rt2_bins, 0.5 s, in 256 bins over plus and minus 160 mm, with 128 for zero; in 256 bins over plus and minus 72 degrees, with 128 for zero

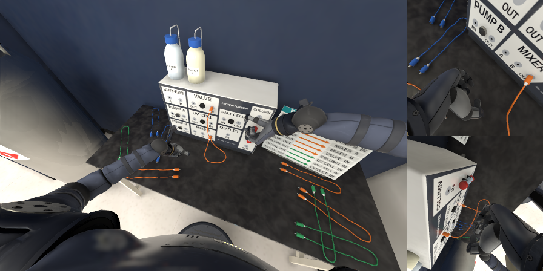R 525 -72 360, 45 87 -22, -6 -21 -98, 21, tips 16 22 107, 17 72 108, 7 43 74, -10 40 66, -21 39 60. L 508 183 90, 16 -73 -66, -55 -62 56, 20, tips 17 -22 106, 17 -72 107, 6 -43 74, -10 -40 66, -21 -40 59. Base. Head 11 52. Camera 124 14 762, 61 12 -78, 19 -98 0

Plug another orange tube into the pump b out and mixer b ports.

0 89 32 156 124 126 142 197 128 128 128 128 128 128 128 128 128 128 128 128 128 128 128 68 176 106 170 99 73 200 128 128 128 128 128 128 128 128 128 128 128 128 128 129 128 128 128 128 128 128
